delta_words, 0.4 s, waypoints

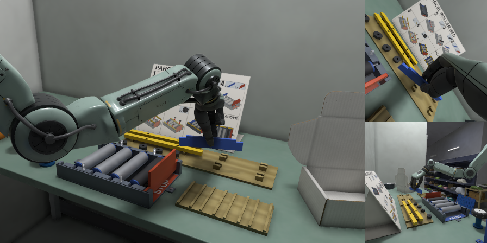R 101 347 786, 25 97 5, 10 -8 99, 2, tips 19 44 148, 30 65 150, 8 65 149, -13 50 69. Camera 1283, 2 35 93, 100 -6 0

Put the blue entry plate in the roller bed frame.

R left 84 down 1 away 5 ccw 17 close 2t503523491i498488495m499489495r500502499
